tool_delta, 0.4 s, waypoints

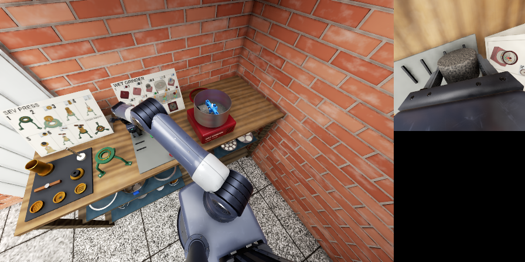R -407 710 514, -7 99 13, -43 -15 89, 78. Base. Camera 757, 0 81 58, 100 0 0

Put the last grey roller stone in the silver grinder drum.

R423495395502494547490
